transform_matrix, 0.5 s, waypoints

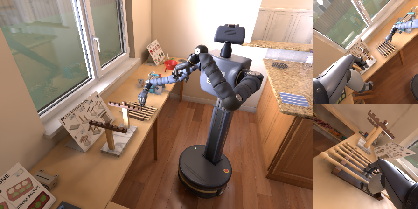R 317 -600 36, 31 14 -94, 85 40 35, 21, tips 15 29 125, 24 65 125, 6 65 125, -10 40 66, -21 39 59. L 393 -71 533, 0 0 -100, -36 93 0, 45, tips 15 -17 124, 24 -77 125, 6 -77 125, -10 -40 66, -21 -39 59. Base. Camera 1200 636 1059, -54 -63 -56, -76 65 0
right matrix: -0.421 0.851 0.315 0.317 0.907 0.397 0.142 -0.600 -0.004 0.345 -0.939 0.036; gripper: 0.021; thumb: 0.015 0.029 0.125; index: 0.024 0.065 0.125; middle: 0.006 0.065 0.125; ring: -0.010 0.040 0.066; little: -0.021 0.039 0.059
left matrix: -0.932 -0.363 0.003 0.393 -0.363 0.932 0.001 -0.071 -0.003 0.000 -1.000 0.533; gripper: 0.045; thumb: 0.015 -0.017 0.124; index: 0.024 -0.077 0.125; middle: 0.006 -0.077 0.125; ring: -0.010 -0.040 0.066; little: -0.021 -0.039 0.059
base: 0.000 0.000 0.000

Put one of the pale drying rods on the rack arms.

right matrix: -0.421 0.851 0.314 0.319 0.907 0.397 0.140 -0.599 -0.006 0.344 -0.939 0.030; gripper: 0.011; thumb: 0.015 0.035 0.125; index: 0.024 0.061 0.125; middle: 0.006 0.060 0.125; ring: -0.010 0.040 0.065; little: -0.021 0.039 0.060
left gripper: 0.046; thumb: 0.015 -0.016 0.124; index: 0.024 -0.077 0.126
